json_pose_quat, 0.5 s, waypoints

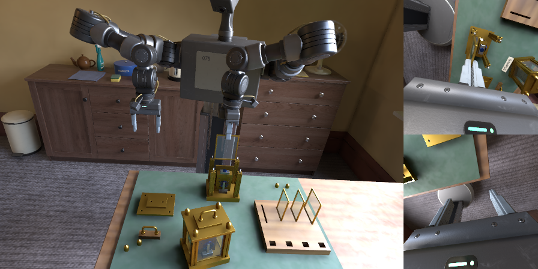R 399 -239 238, 0 0 -100, 20 -98 0, 80. L 391 84 260, 0 1 -100, 98 21 0, 3. Base. Camera 1280 122 765, -86 -13 -50, -19 98 7
{"right": {"position": [0.399, -0.239, 0.238], "rotation": [0.001, -0.995, -0.099, -0.001], "gripper": 0.080}, "left": {"position": [0.391, 0.084, 0.260], "rotation": [0.002, -0.630, -0.776, -0.003], "gripper": 0.003}, "base": [0.000, 0.000, 0.000]}

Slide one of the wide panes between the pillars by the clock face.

{"left": {"position": [0.391, 0.085, 0.205], "gripper": 0.000}}
